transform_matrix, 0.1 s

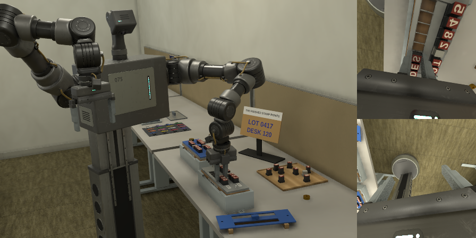R 421 -319 429, 0 0 -100, 0 -100 0, 110. L 440 181 100, -11 4 -99, 35 94 0, 21. Base. Camera 1559 -852 750, -77 58 -26, 61 79 -6
right matrix: 1.000 -0.001 0.001 0.421 -0.001 -1.000 0.000 -0.319 0.001 0.000 -1.000 0.429; gripper: 0.110
left matrix: -0.930 0.351 -0.112 0.440 0.348 0.936 0.043 0.181 0.120 0.001 -0.993 0.100; gripper: 0.021
base: 0.000 0.000 0.000

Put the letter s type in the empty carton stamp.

left matrix: -0.931 0.346 -0.112 0.440 0.344 0.938 0.042 0.181 0.119 0.001 -0.993 0.100; gripper: 0.033
